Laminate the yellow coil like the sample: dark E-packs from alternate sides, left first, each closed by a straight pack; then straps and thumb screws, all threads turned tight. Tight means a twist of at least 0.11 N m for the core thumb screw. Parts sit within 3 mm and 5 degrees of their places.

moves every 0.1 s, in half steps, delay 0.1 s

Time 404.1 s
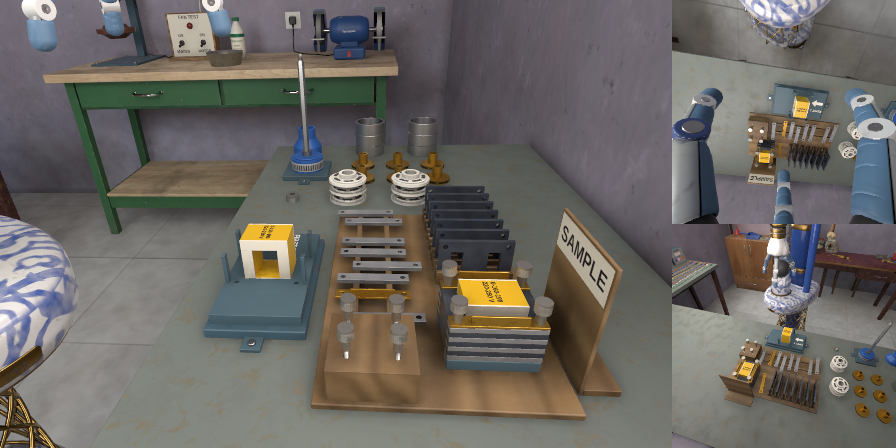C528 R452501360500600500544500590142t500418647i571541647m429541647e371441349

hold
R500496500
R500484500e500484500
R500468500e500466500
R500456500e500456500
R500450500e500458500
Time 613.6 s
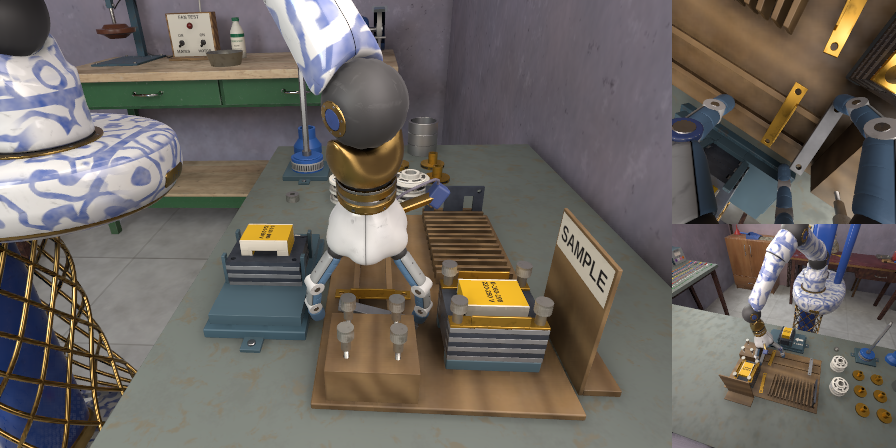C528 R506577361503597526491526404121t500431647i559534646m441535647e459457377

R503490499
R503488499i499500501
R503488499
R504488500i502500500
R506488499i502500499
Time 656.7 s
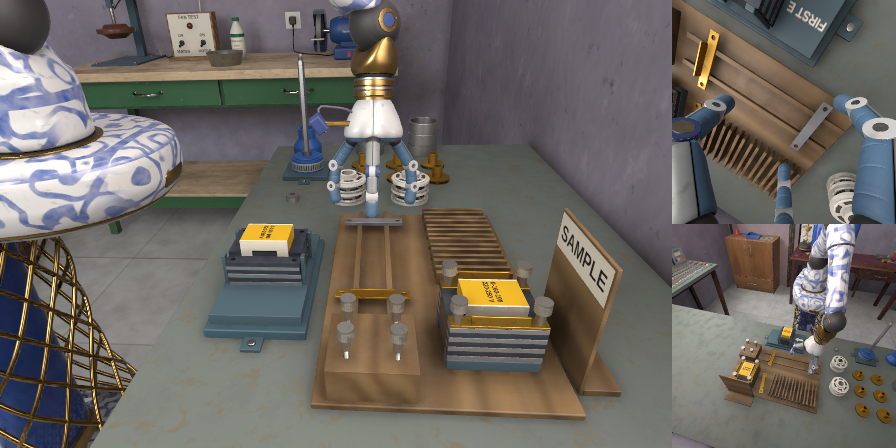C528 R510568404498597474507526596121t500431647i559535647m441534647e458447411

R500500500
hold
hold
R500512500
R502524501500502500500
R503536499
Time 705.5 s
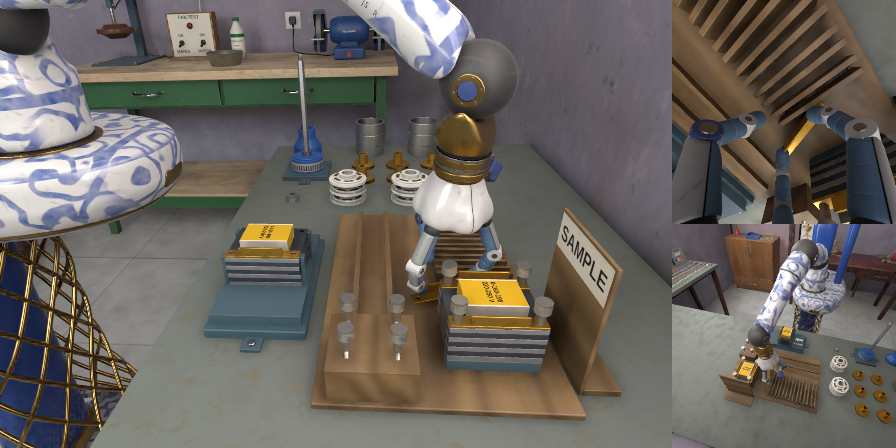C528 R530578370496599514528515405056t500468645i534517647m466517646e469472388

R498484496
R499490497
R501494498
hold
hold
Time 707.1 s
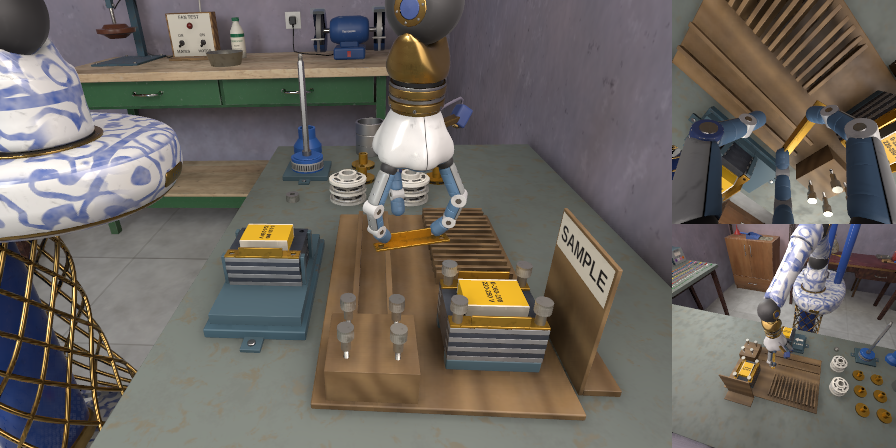C528 R515559376500600510517510402056t500468645i534517647m466517646e457446396

R411480537492516502500
R408492537492516502500
R407498539492516502500
R409504540492516502500
R411510537492514502500
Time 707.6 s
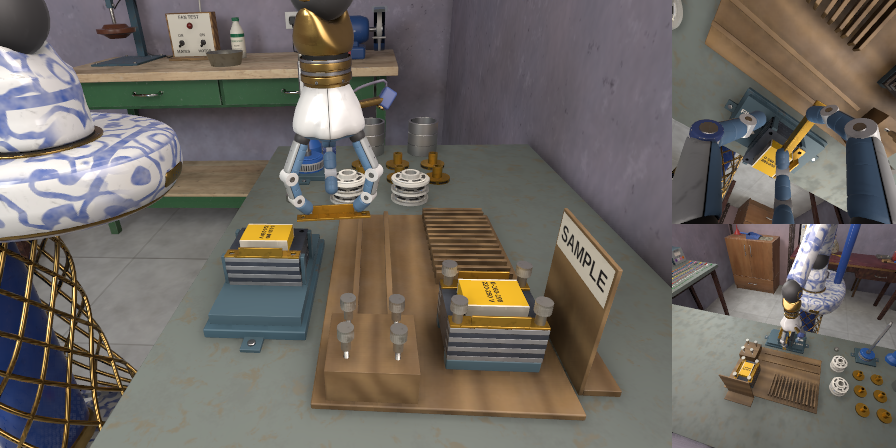C528 R493556385501600503503503400056t500468645i534517647m466517646e445433405

R423514532494512501500
R437518525496512502500
R457518516496510502500
R475516510
R488508504499502502500
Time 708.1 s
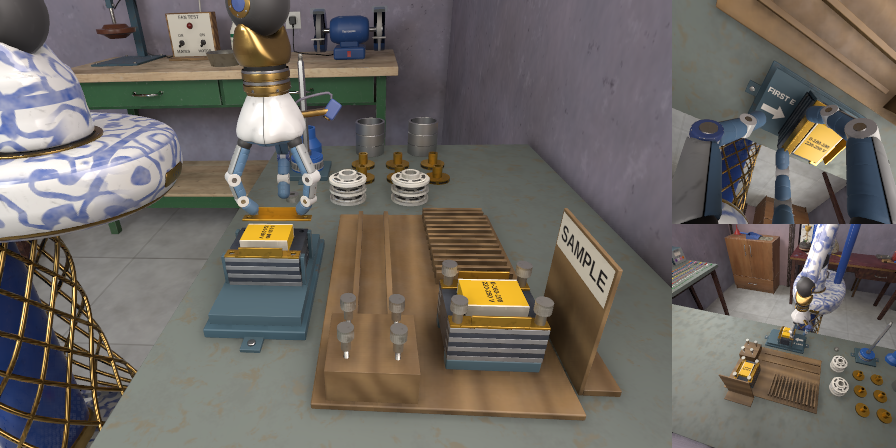C528 R476561392501600498493498400056t500468645i534517647m466517646e438428411

R497502501
hold
hold
hold
R501502498
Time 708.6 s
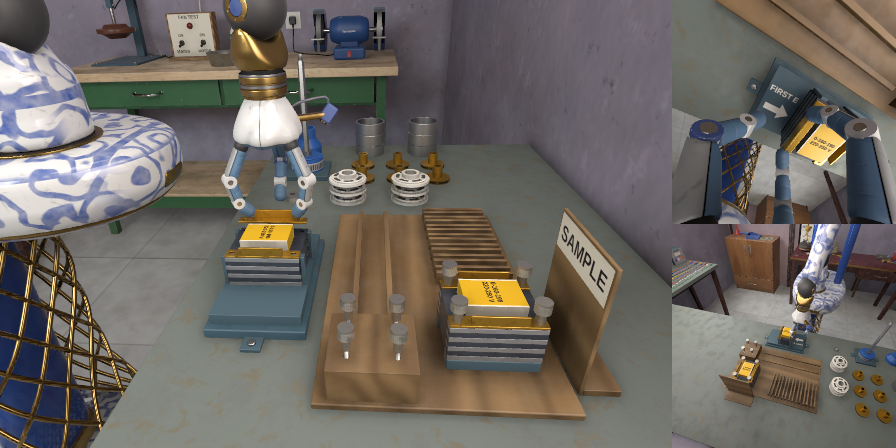C528 R475562392500600498492498400056t500468645i534517647m466517646e438428411

R500506496
R500508493
R500508493
R499508494
R499506497
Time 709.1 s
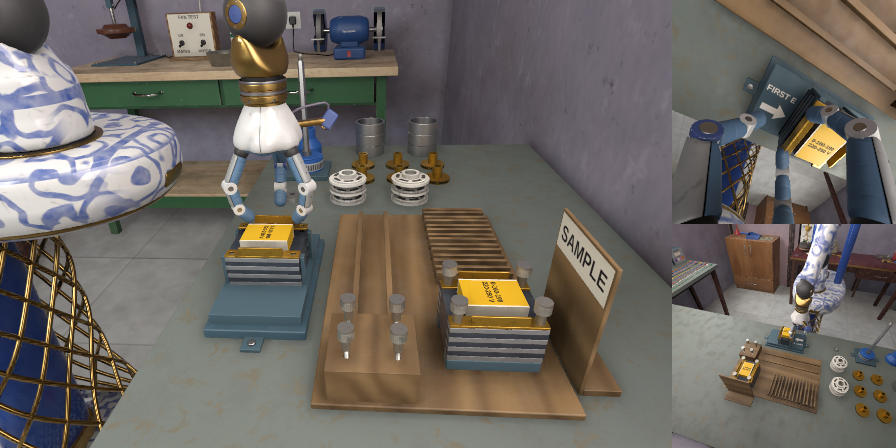C528 R475564391500600498492498400056t500468645i534517647m466517646e440429410

R499504497
hold
R501500498
hold
hold
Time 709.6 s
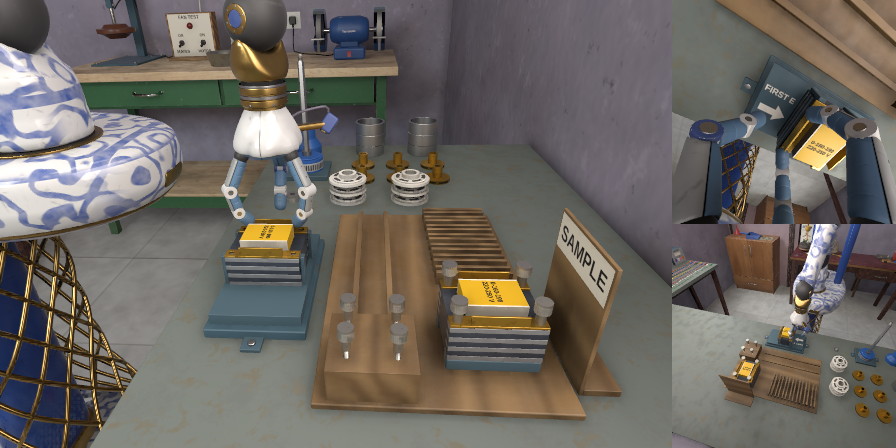C528 R475564390500600498492498400056t500468645i534517647m466517646e441430410

hold
R500498500t500496501i497501500m503501500
Rt500488501i504505500m496505500
Rt500483501i508507500m492507500
Ri509507500m492507500
hold
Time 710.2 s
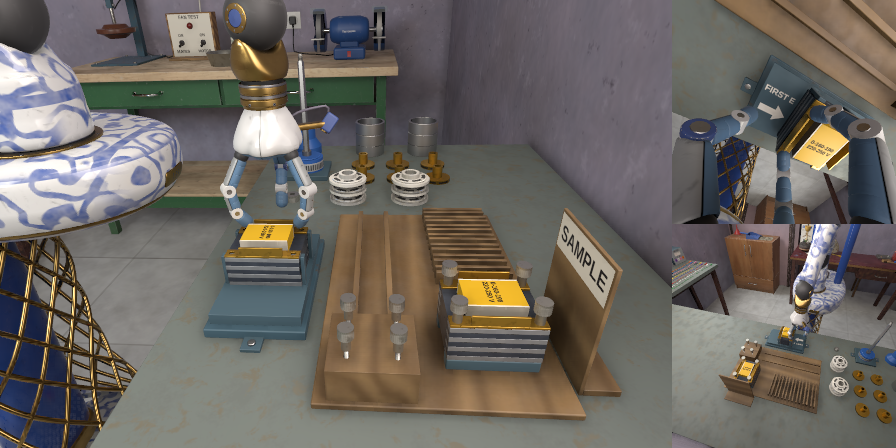C528 R475564390500600498492498400076t500453647i540523647m460523647e441430410

Ri503502500
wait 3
R499500502
R500500504
R501498506
R501498506
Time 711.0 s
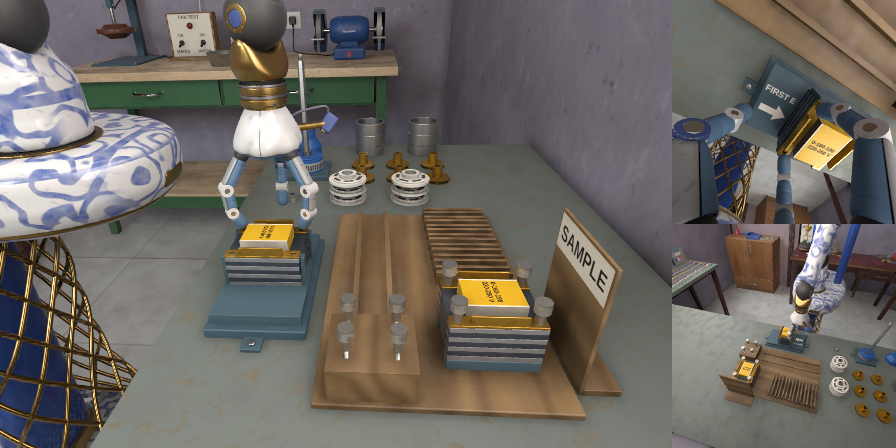C528 R475564391500600498492498400082t500451647i543524647m457525647e440430410

R500498504
R500498504
R500496507
R500496514
R502498520
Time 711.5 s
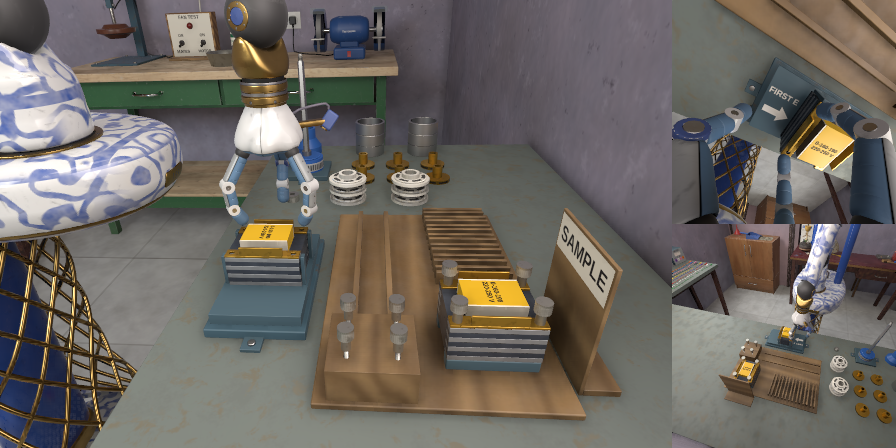C528 R475564392500600498492498400082t500451647i543524647m457525647e440429411

R502508520500502500500
R500518514
R500520507503500499500
R501516503504500500500
R501508498504500500500
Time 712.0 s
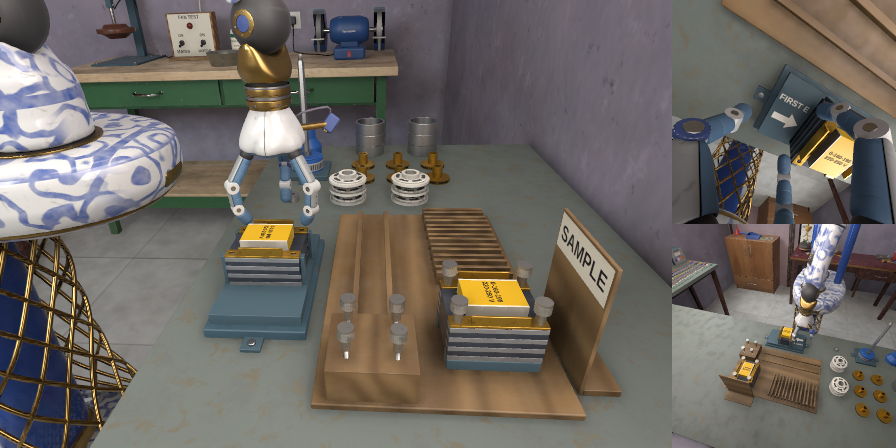C528 R475567397500600498491498400082t500451647i543524647m457525647e442431413

hold
hold
hold
R499500497
R499500494
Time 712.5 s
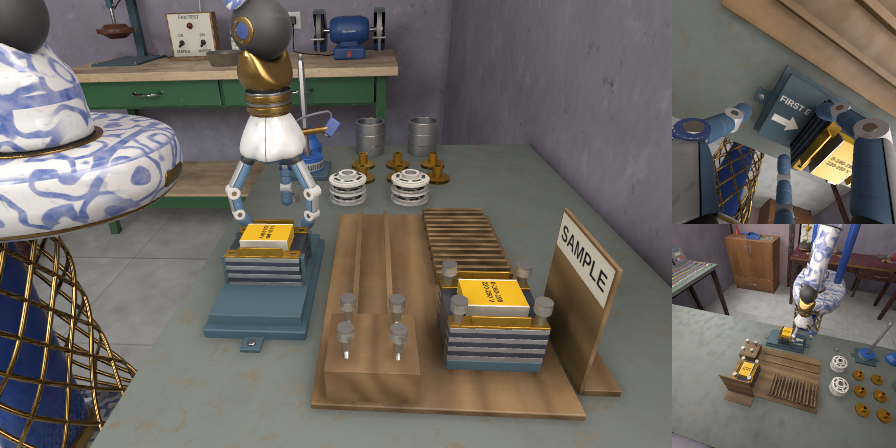C528 R475568397500600500491500400082t500451647i543524647m457525647e443432411

R498500492
R499500490
R500500493
R500500496
R500500500
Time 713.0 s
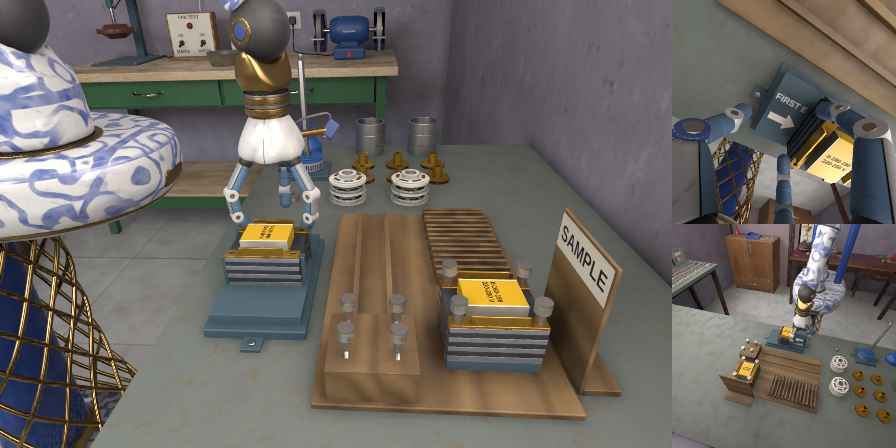C528 R475568395500600500491500400082t500451647i543523647m457524647e443432409

R500500504i500502500
R501500510
R502498513
hold
R501500503
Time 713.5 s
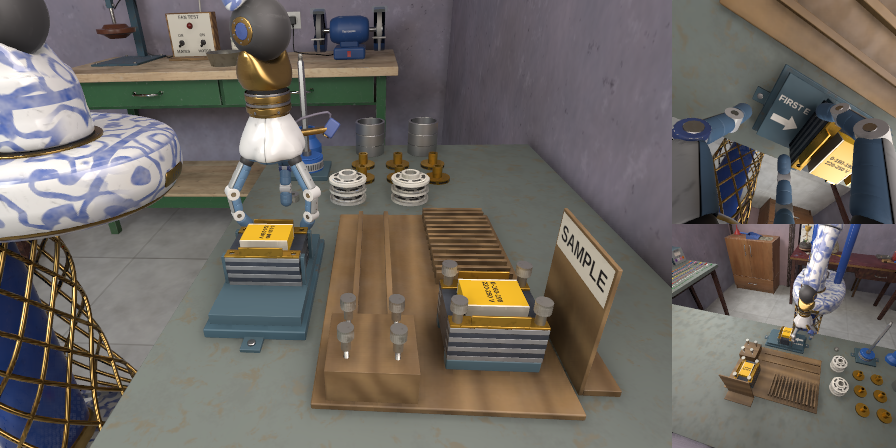C528 R475568397500600500491500400082t500451647i542525647m457525647e443432411

hold
hold
R498484499t500503500i498498500m502499500
R500468496t500508500i493496500m507496500
R505456484500504500500t500512500i490494500m510494500
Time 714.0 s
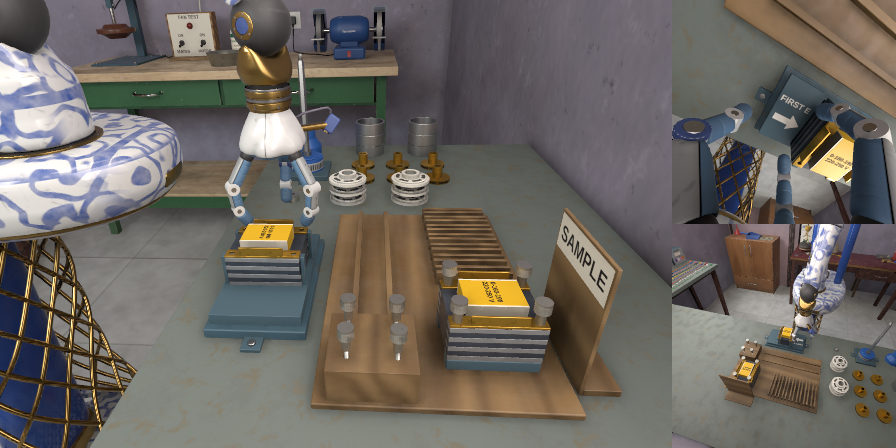C528 R475564396500600500491500400078t500454647i541523647m459524647e440430411

R516454467500508500500t500512500i490494500m510494500
R526468443500512500500t500512500i489494500m511494500
R533486421500516500500t500512500i489494500m511494500
R538496408500518500500t500511500i489494500m511494500
R541498408498518499500t500502499i497498499m503498499
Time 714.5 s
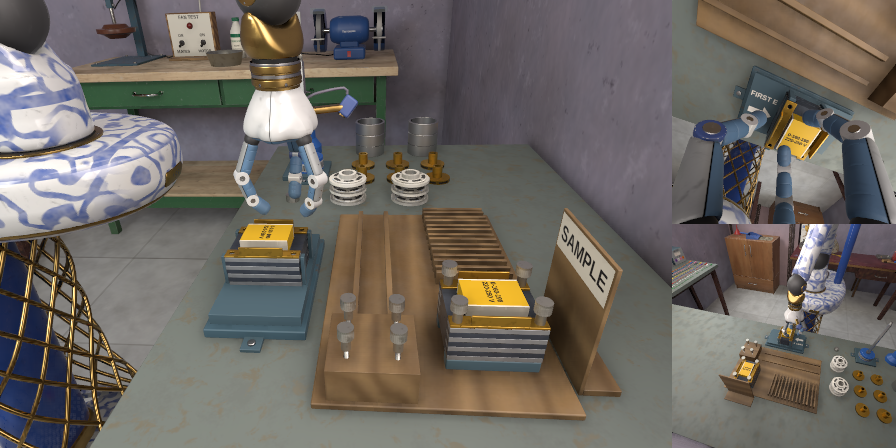C528 R483557379500600501479501402041t500472647i525515647m475515647e440430405

R540500405498518499500t500505499i494496498m506496498
R540500405500518500500t500502500i497498500m503498500
R540500405500520500500t500504499i496497499m504497499
R540500409498520499500t500503499i496497499m504498499
R538502413498516499500t500500501i499500500m501500500
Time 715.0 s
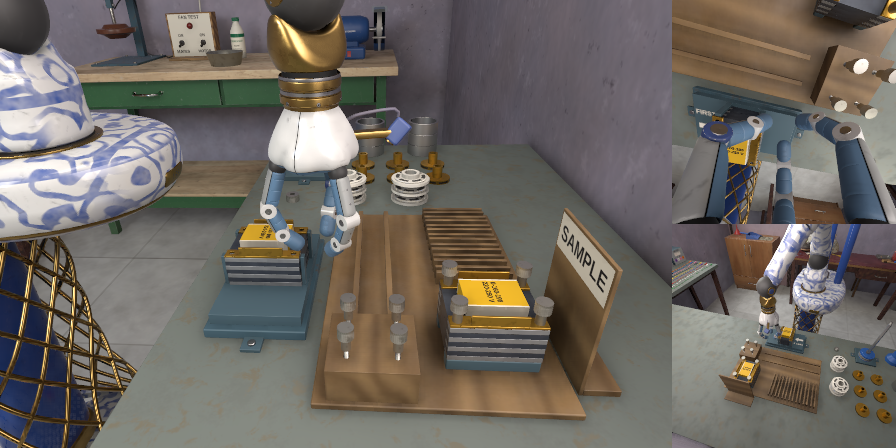C528 R494557353500600500461500408029t500477645i519511646m480511645e450439394

R533504421498514499500t500502500i497498499m503498499
R521506447499510497500t500499501i502501501m499501501
R514506471499506497500i502501501
R506504487
hold
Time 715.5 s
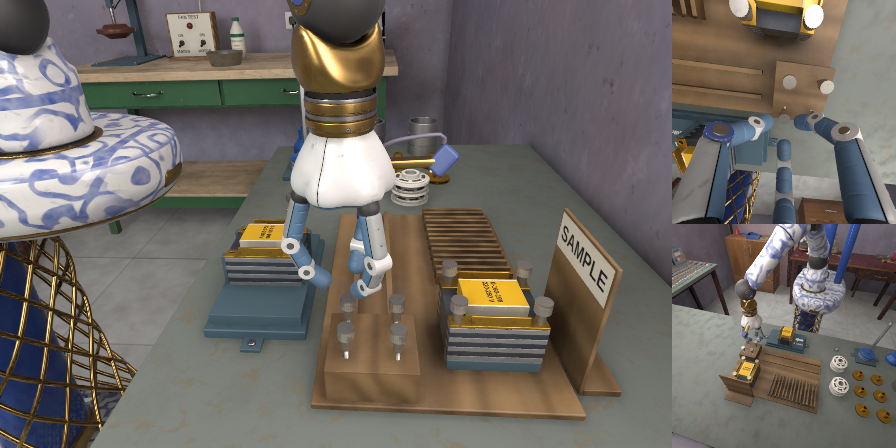C528 R499558340500600500454500411029t500477646i520511646m481511646e455445388

hold
hold
hold
R501510503
R501520503
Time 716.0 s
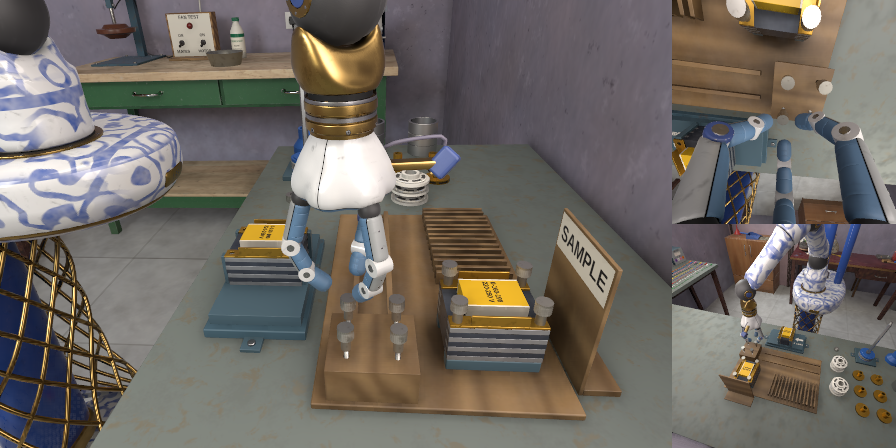C528 R499559340501600500454500411030t500477646i520511646m480512646e455446387

R499528502
R499528502t500502500i498499500m501499500
R500520500t500508500i493496500m506496500
R500510500500502500500t500511500i490495500m509494500
R500504500t500502499i497499499m502498499
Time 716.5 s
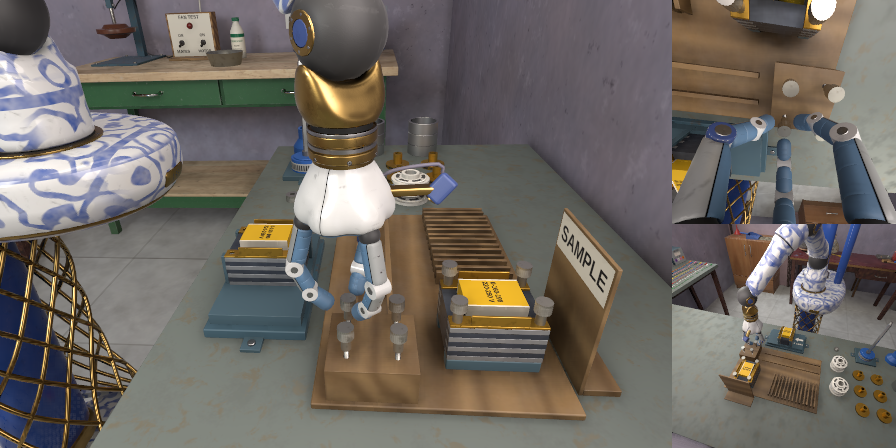C528 R499565341500600500454500411023t500481647i517510647m483510646e457449386

Rt500505498i492496497m507496497
Rt500503500i497498500m503499500
Rt500502500i498499500m502500500
Rt500504498i495497497m505498498
Rt500507496i490494494m509494494
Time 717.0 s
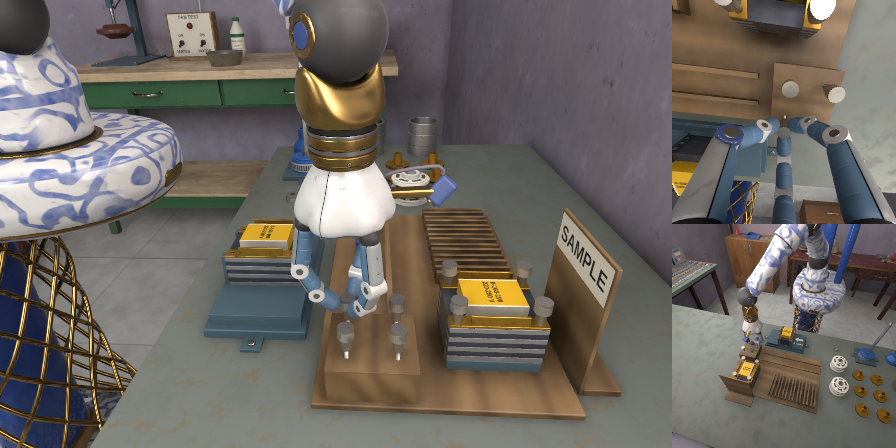C528 R499565341500600500454500411013t500486646i512507646m487507646e457449386

hold
R498496499
R498488499i492495495m508496496
R500474500
R499462502
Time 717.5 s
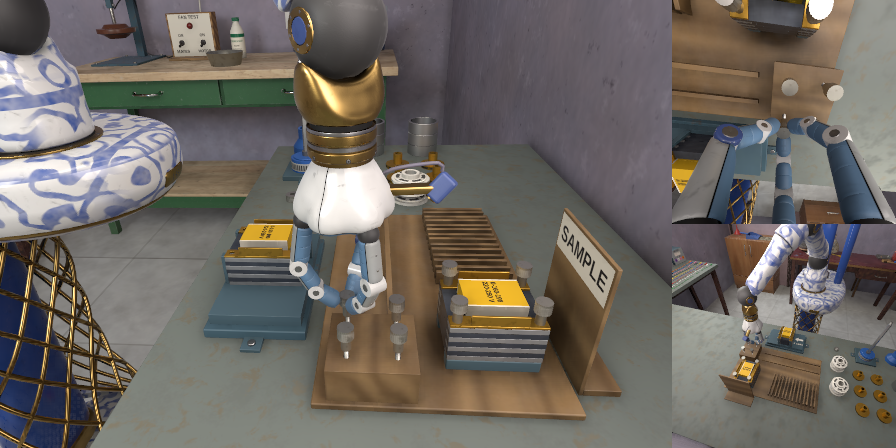C528 R499564341500600500454500411011t500486646i511507645m488506645e457449386

R493454512
R487452525
R474454542
R463462559501500503500
R457466572
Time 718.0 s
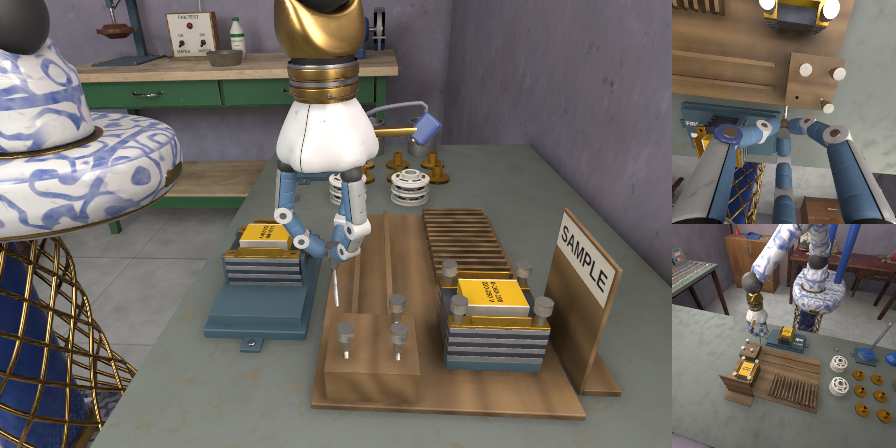C528 R493551350501600500453500411011t500486646i511507645m488507645e448437394

R454470577
R457476570
R463482559
R476492539
R486498522
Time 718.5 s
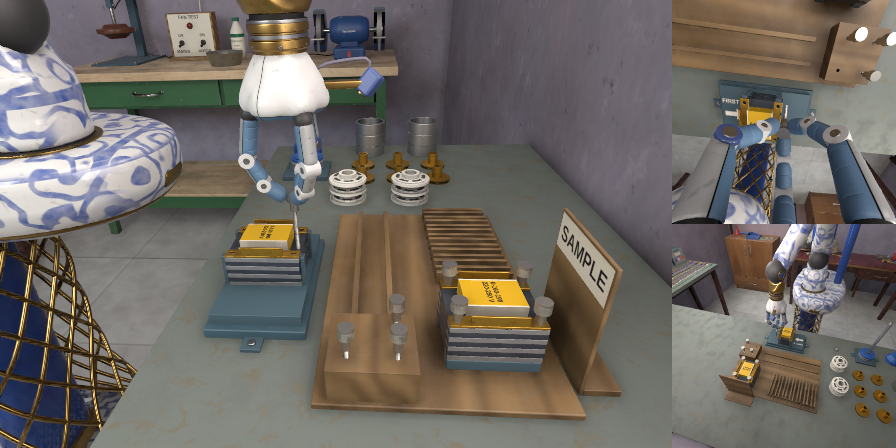C528 R483545367500600500453500412011t500486646i511507645m488507645e436427404

R495500508
hold
R500500500
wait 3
R499504502
R500512504
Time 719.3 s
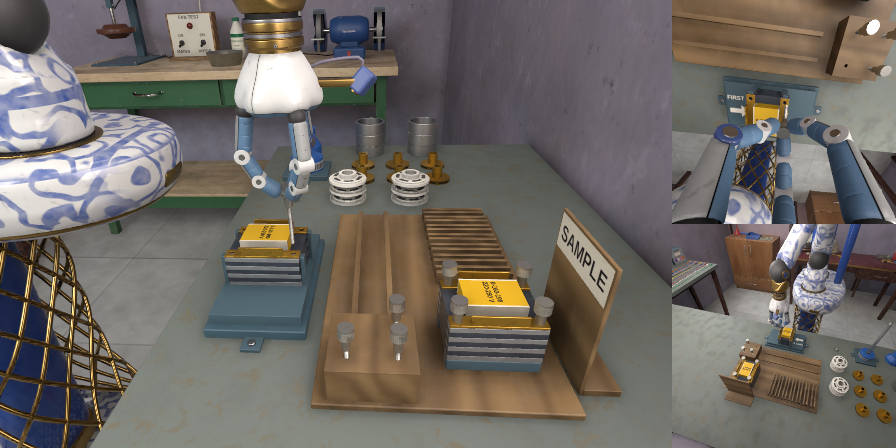C528 R483545368500600500453500411011t500486646i511507645m488507645e436427404

R500514504
R499512502
R499510502i493495497m509495495
R500510500500498500500
R500508500498480499500
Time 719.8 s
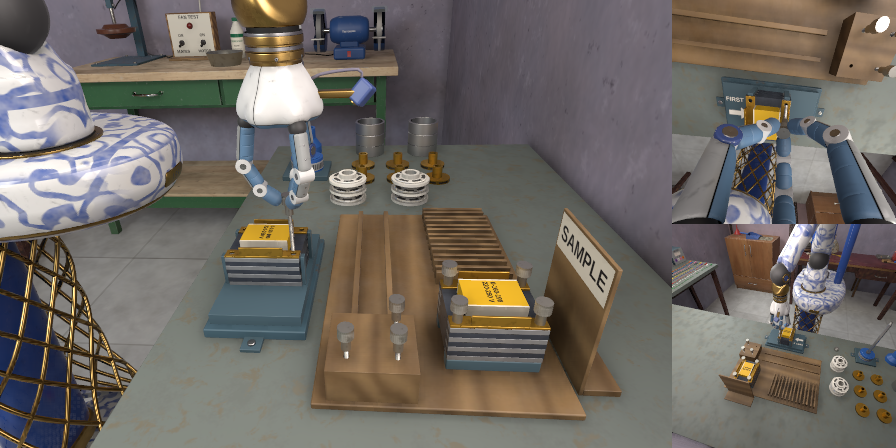C528 R482549369500600500453500412011t500486646i511507645m488506645e438428404

R501508498498460499500
R499508497500444500500
R499510497500440500500
R499510497500460500500
Ri492495496m508497497
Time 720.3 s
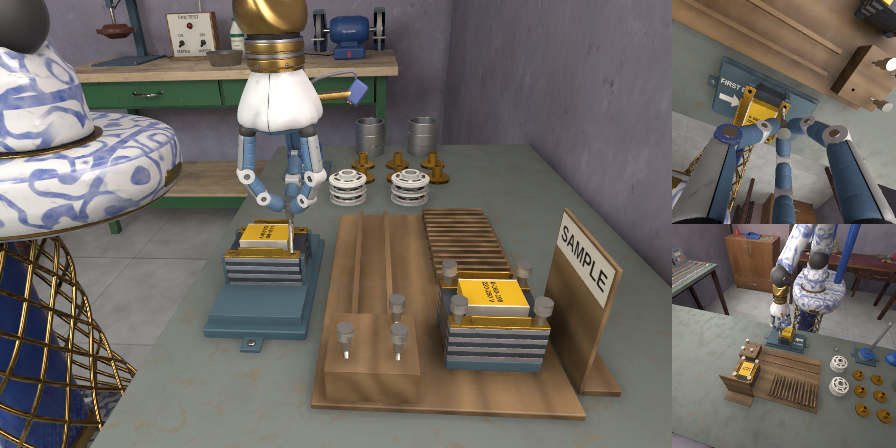C528 R483550368500600499490499401010t500486645i511507646m488506644e437428401

R500508500
hold
hold
R500504500
R498498499500502500500
R498492499500512500500
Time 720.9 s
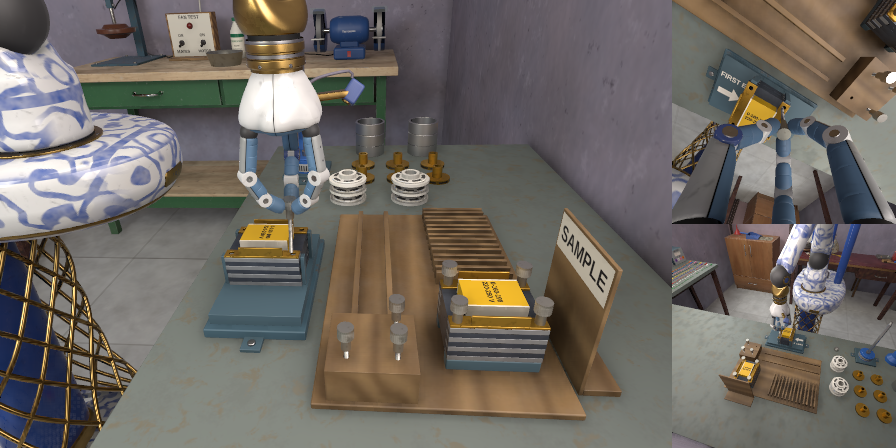C528 R483550368500600500495500400011t500486645i511507646m488506645e437427400

R500486500500524500500
R500484500500540500500
R498484499500550500500i492494495m509497496
R500486500500544500500
R500490500500532500500
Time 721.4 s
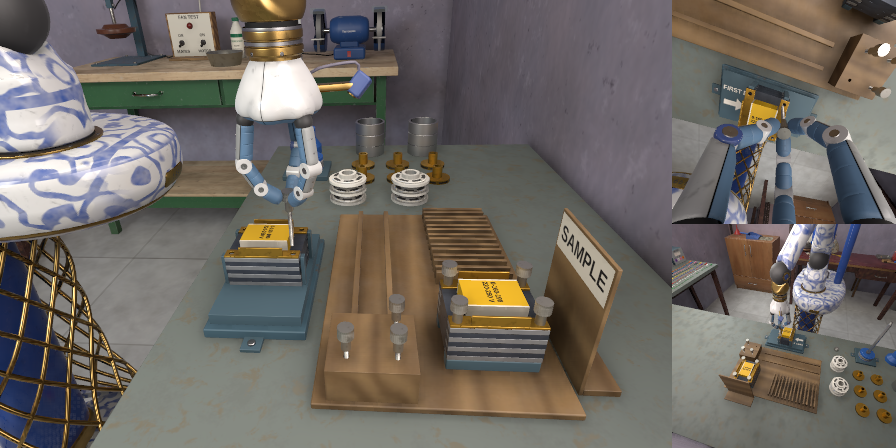C528 R483547368500600500468500405011t500486645i511507646m488506645e436426403

R500496500500518500500
hold
hold
hold
hold
R501506498
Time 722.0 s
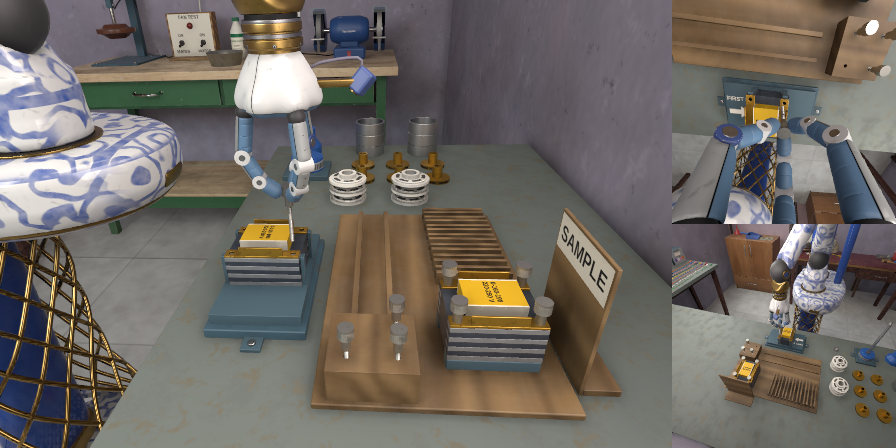C528 R483545368500600500453500412011t500486645i512507646m489507645e436426404

R500512496
R500514496
R499512497
R500510500
R500510500500496500500
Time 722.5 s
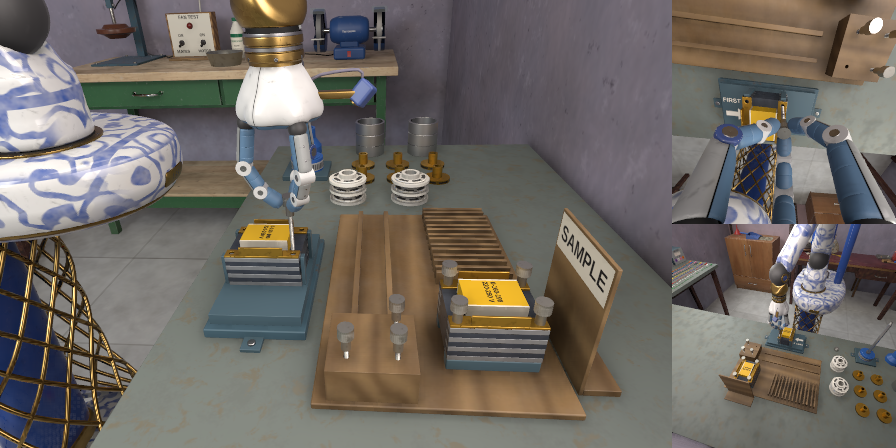C528 R483549367500600500453500412011t500486645i512507646m489507645e438428403

R500510500500480500500
R500508500500462500500
R498506499500446500500
R498506499501440498500
R500504500501460498500
